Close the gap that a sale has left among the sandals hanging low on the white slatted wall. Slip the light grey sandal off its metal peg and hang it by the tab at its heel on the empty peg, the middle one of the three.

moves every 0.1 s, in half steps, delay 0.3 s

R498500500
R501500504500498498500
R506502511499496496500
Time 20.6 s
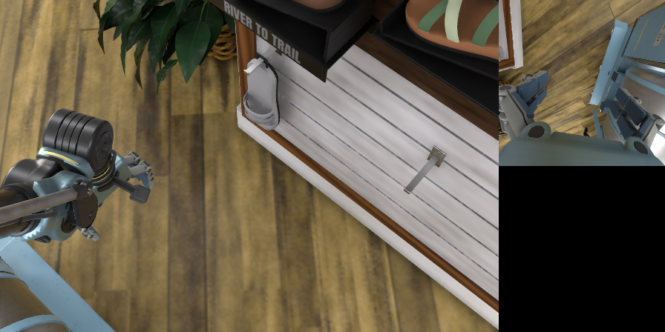C564 R435754353500600500433500426120

R512506522501490494500
R518510533500484490500
R527514546501478484500
R535518559501474482500
R538520564502470479500
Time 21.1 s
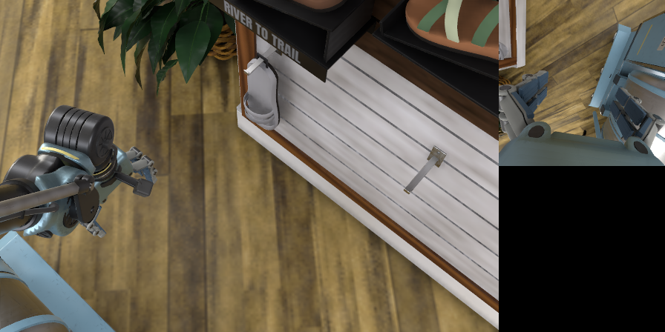C564 R439756358507600500441504419120

R538522564502470477500
R536522565502470477500
R537524566502470477500
R536524565502468477500
R536524565502468477500
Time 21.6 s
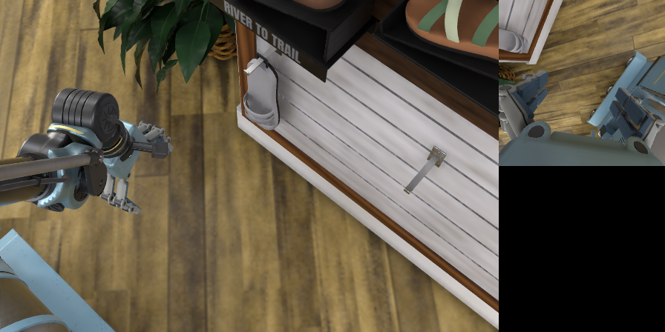C564 R448761374523597505464513408120

R534526565502470479500
R535526567502470479500
R534526565502470477500
R534526565502470477500
R534526565504468477500
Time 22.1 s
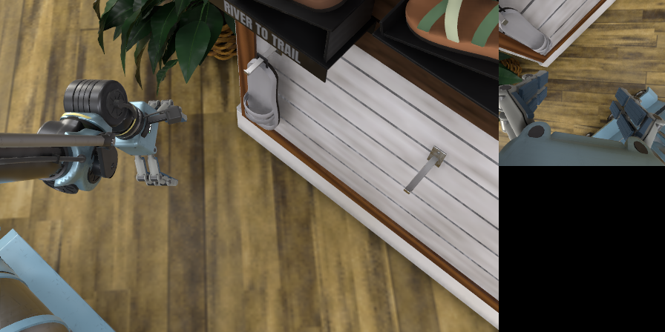C564 R460769393540590516499518402120

R534528565504468479500
R534528563502470479500
R536528563502470477500
R536528563502470477500
R534528565502470479500
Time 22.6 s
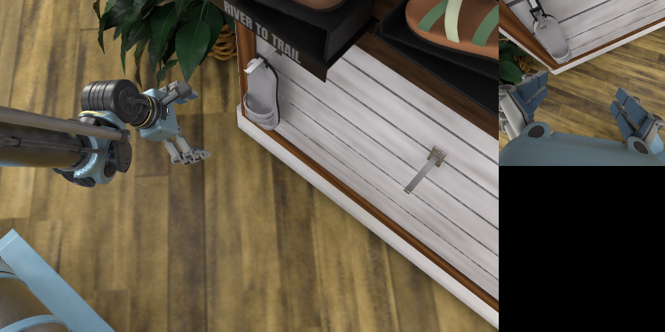C564 R469777410550581530530516406120

R536528563502470479500
R537530560502468477500
R537530560502468477500
R537530560504470479500
R534526555503474481500
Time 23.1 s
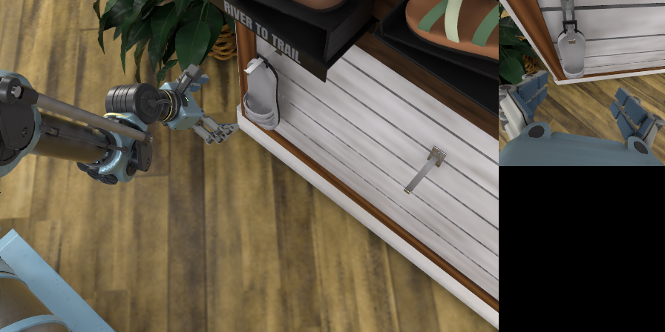C564 R479784425554571545556509418120

R531522545501478486500
R525518534502484489500
R518512523
R511506514
hold
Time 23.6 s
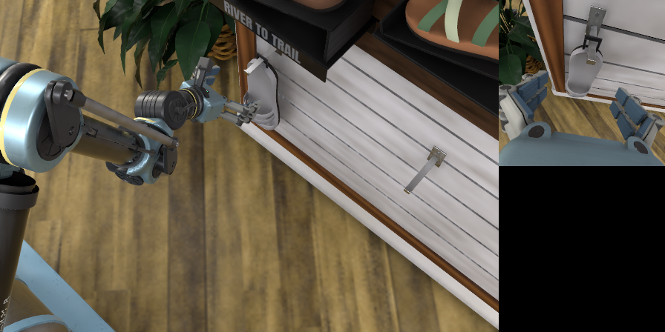C564 R488791438553562558574500433120

R500500502
hold
hold
hold
R503502506
